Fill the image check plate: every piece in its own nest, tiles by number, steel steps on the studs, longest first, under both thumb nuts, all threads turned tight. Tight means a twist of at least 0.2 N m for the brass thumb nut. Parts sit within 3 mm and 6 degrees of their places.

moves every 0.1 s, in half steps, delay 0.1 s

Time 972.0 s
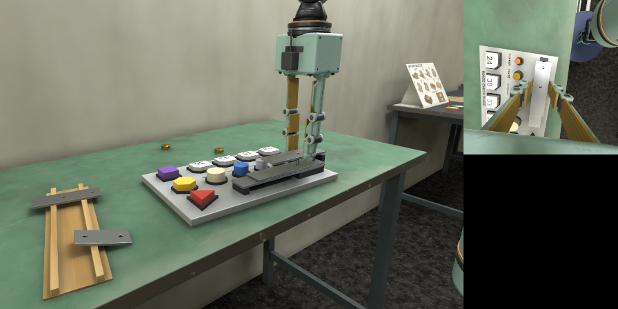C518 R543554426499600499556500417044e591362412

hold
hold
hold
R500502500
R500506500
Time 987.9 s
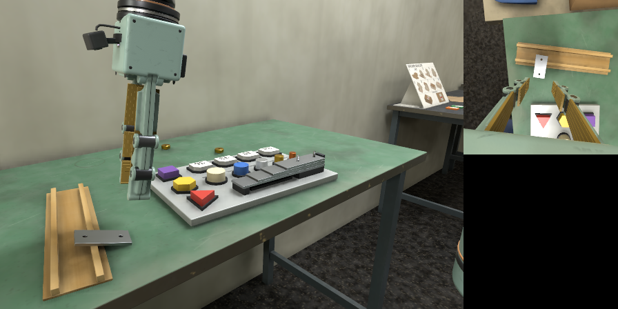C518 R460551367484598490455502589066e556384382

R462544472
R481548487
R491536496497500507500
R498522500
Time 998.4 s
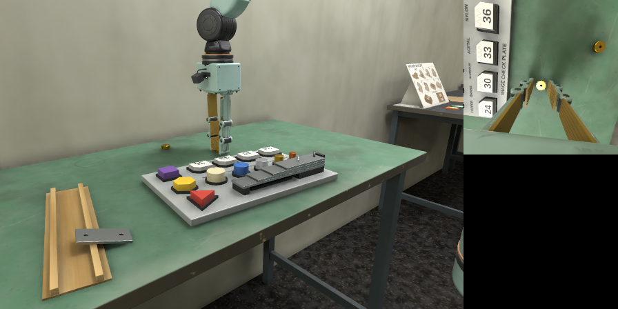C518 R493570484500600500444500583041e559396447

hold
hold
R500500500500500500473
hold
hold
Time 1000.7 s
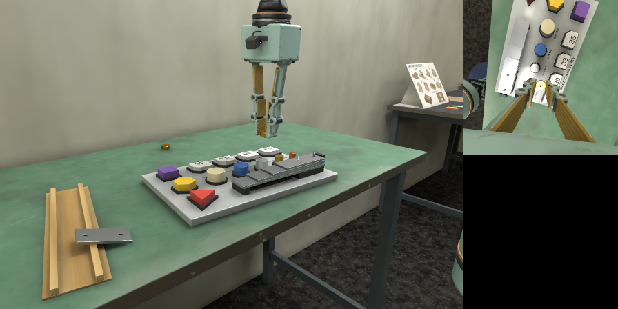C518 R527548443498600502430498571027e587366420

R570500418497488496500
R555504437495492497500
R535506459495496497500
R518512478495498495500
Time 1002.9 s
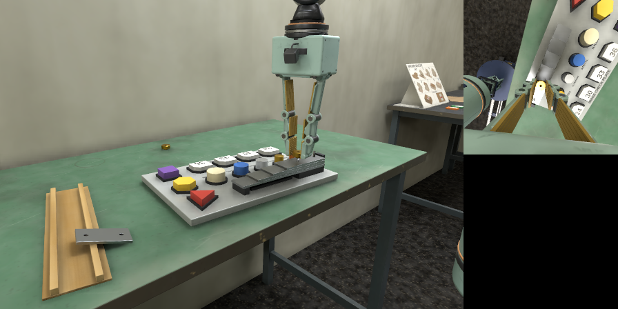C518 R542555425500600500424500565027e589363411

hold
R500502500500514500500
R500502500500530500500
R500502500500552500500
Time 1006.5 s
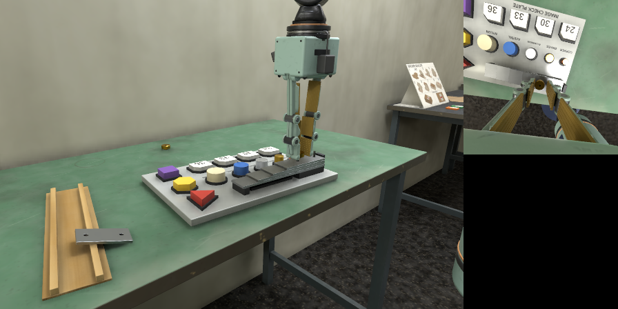C518 R542555426500600500578501563034e589363412

R482500501
R495498485
R512500475
R521500470
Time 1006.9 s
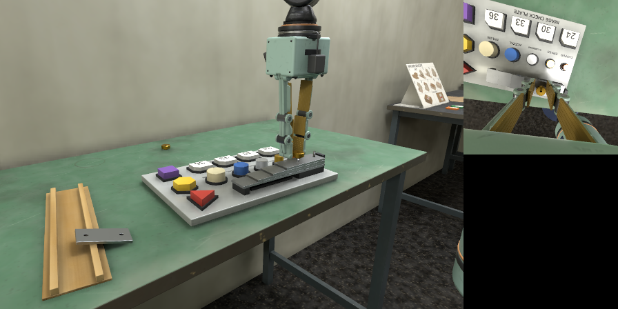C518 R539555427500600500578500563033e588364412

R523500469
R521500484
R518498501
R505500517
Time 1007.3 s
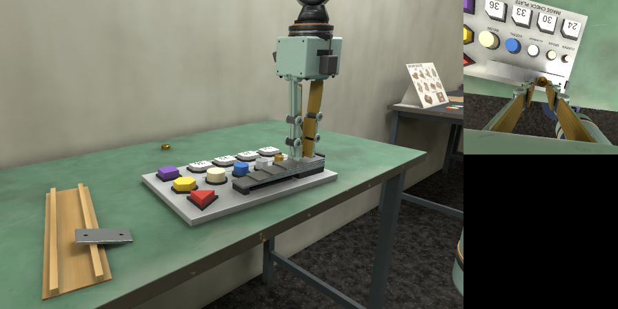C518 R544555422500600501578500563032e590363409

R488500525
R479500530
R480500532
R481500518
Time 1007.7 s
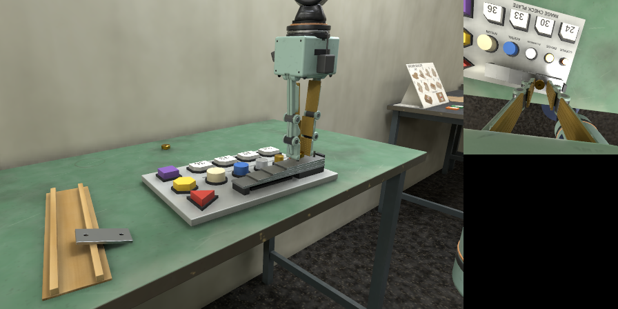C518 R542555426500600500578500563034e589363412

R484500499
R495500485
R510500476
R521500470
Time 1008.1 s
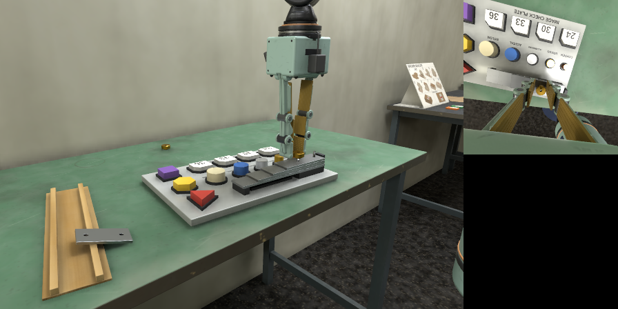C518 R539555427500600500578500563033e588364412

R523500469
R521500484
R518500501
R505500517
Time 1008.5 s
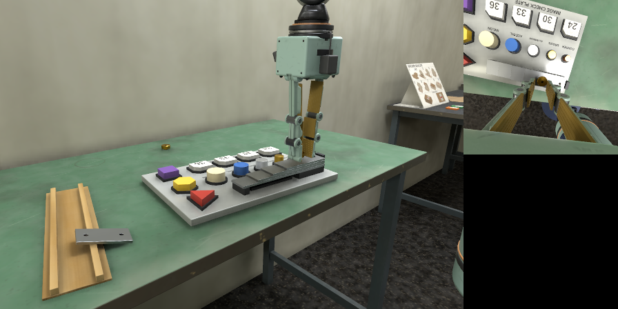C518 R544555422499600501578500563032e590363409

R489500527
R480500532
R479500530
R481500518
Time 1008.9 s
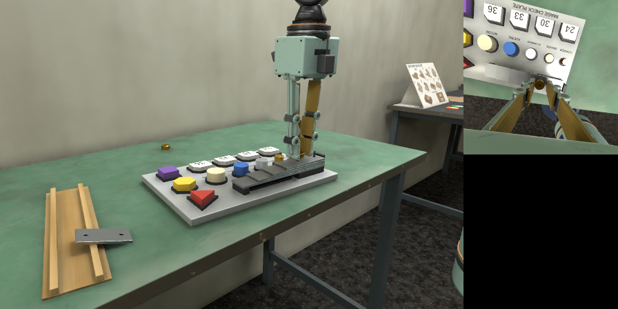C518 R542555426499600500578501563034e589363412

R484500501
R495500485
R510500476
R521500470
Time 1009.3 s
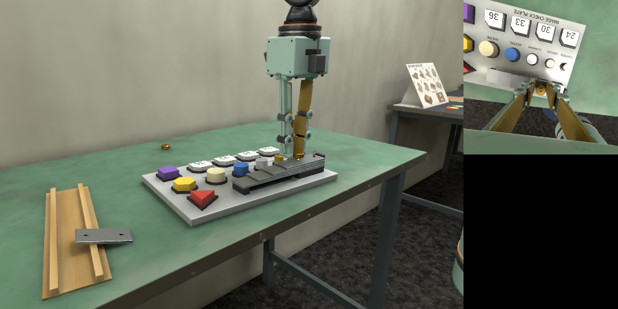C518 R539555427500600500578500563033e588364412

R522500467
R521500482
R518500501
R505500517
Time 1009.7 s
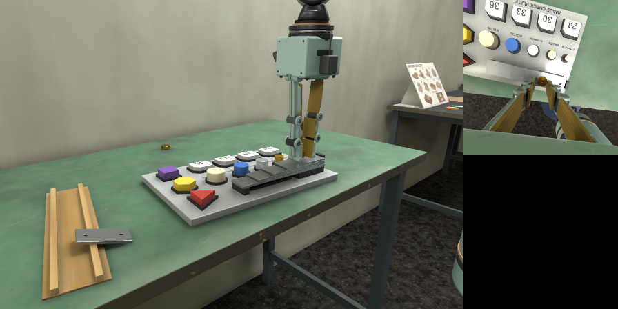C518 R544555422500600501578500563032e590363409

R489500527
R480500532
R480500532
R479500518
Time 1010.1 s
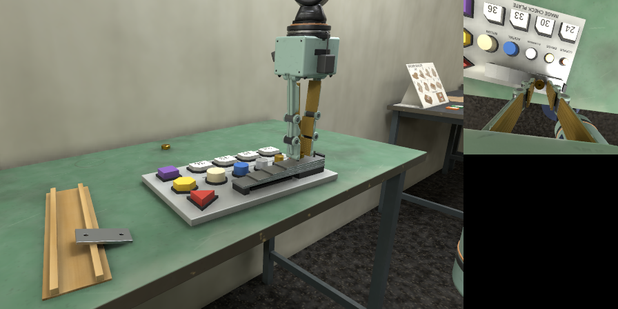C518 R542555426499600500578501563034e589363412

R484500501
R495500483
R512500475
R521500470
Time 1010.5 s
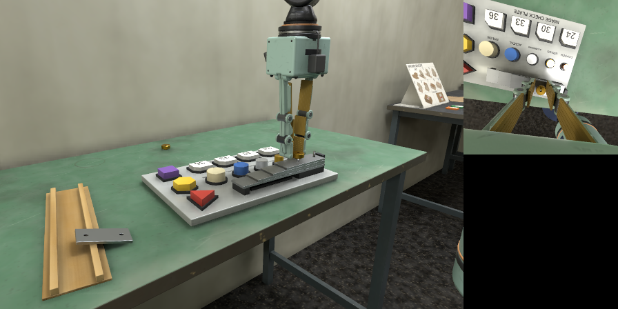C518 R539555427500600500578500563033e588364412

R523500469
R521500484
R518500501
R514500508
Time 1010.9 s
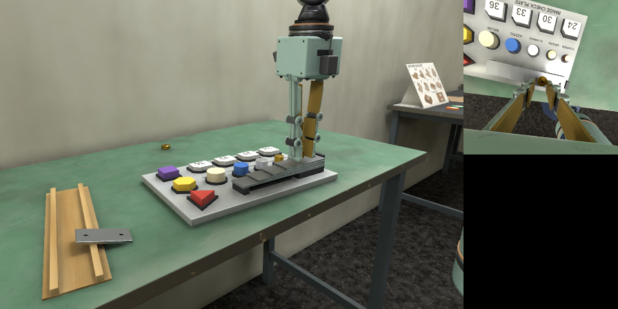C518 R544555422500600501578500563032e590363409

hold
hold
R494500513
R484500525
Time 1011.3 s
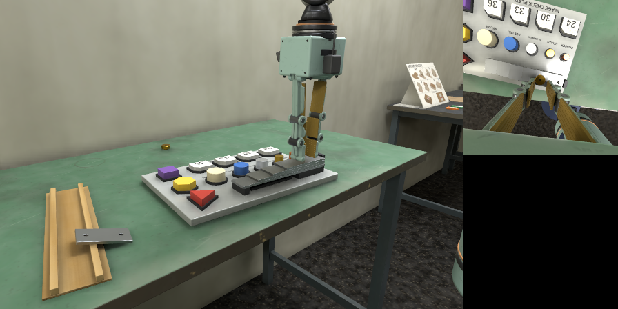C518 R545555423499600500578500563034e590362410

R478500533
R479500530
R481500516
R485500497
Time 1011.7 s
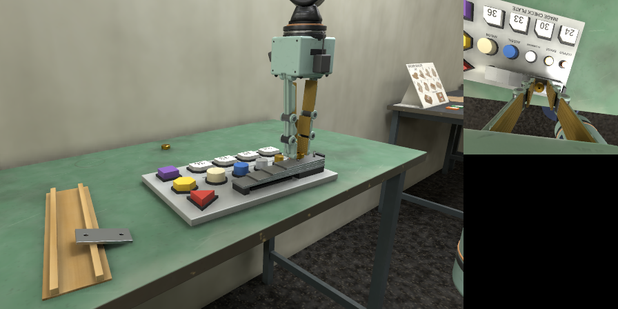C518 R541555428500600500578500563033e588364413

R499500482
R514500475
R521500470
R523500469
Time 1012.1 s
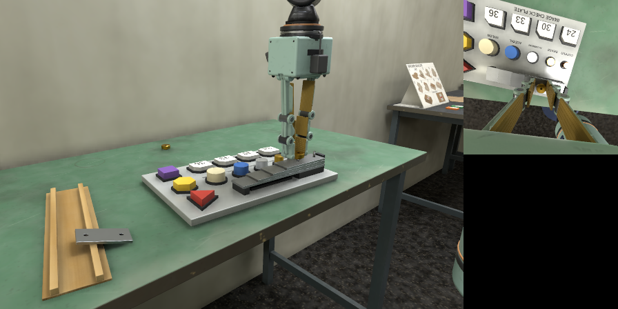C518 R540555426500600500578500563033e588364411

R520500486
R517500505
R504500520
R487500527
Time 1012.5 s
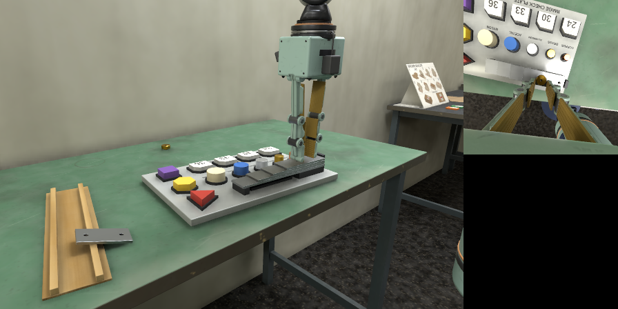C518 R544555423499600501578500563033e590362409

R480500532
R479500530
R480500514
R485500497
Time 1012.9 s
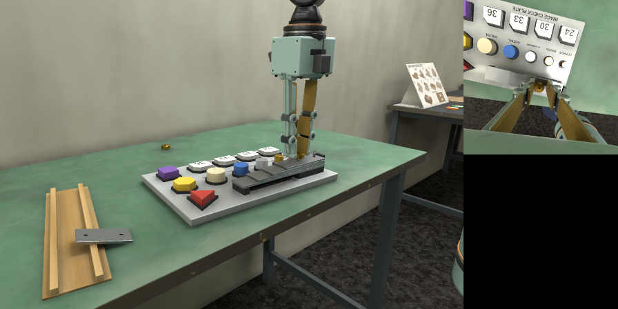C518 R540555428500600499578501563034e589364413

R499500482
R514500475
R521500470
R523500469
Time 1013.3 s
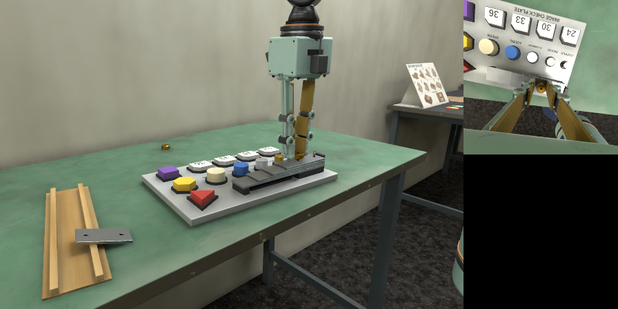C518 R540555426500600500578500563033e588364411

R520500486
R517500503
R502500520
R487500527
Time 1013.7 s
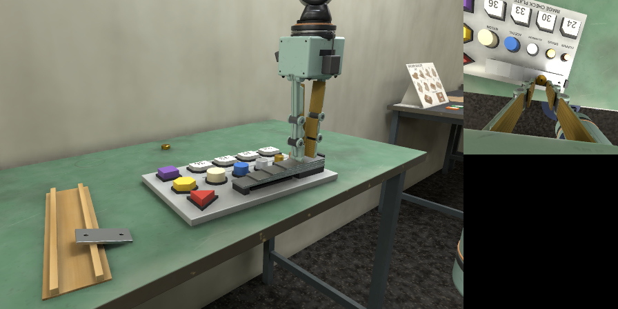C518 R545555423499600501578500563032e590362409

R480500532
R479500530
R480500514
R485500497
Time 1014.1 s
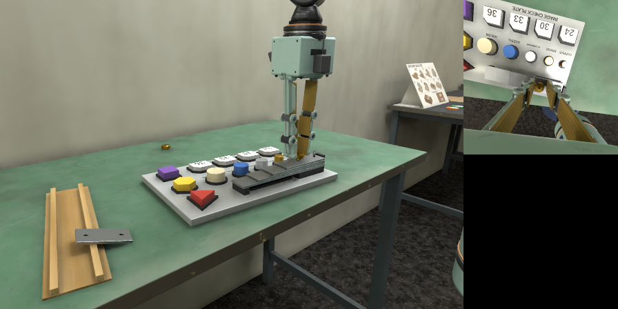C518 R541555428500600500578500563033e588364413

R499500482
R514500475
R521500470
R523500471
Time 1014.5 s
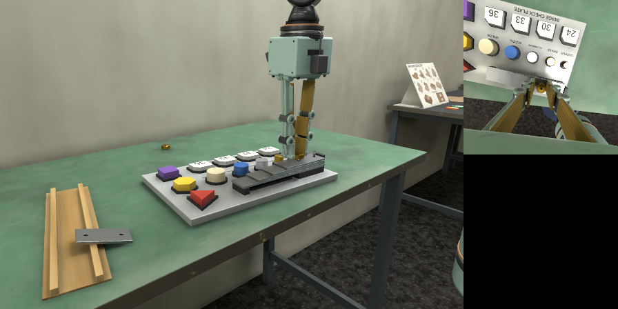C518 R540555426500600501578500563033e588364411

R520500486
R517500503
R502500520
R487500527
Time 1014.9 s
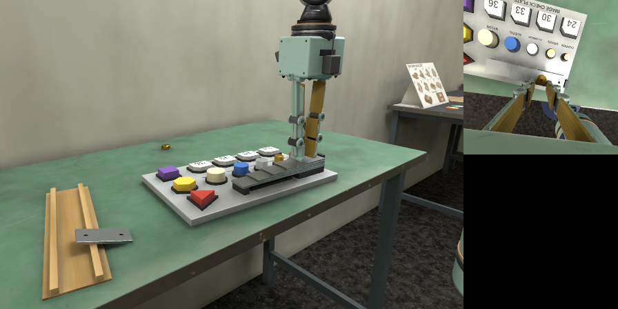C518 R545555423499600501578500563033e590362409

R478500535
R478500533
R478500514
R482502499
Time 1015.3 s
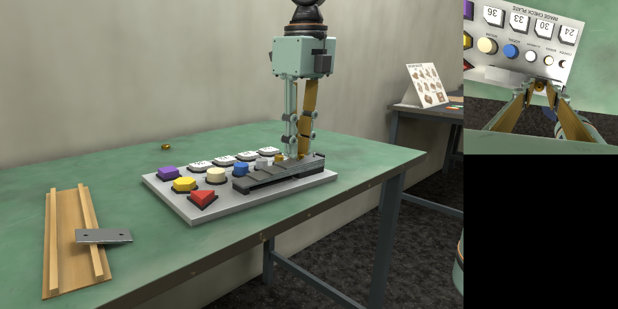C518 R541555428500600500578500563033e589364413

R499500482
R514500475
R522500467
R523500469
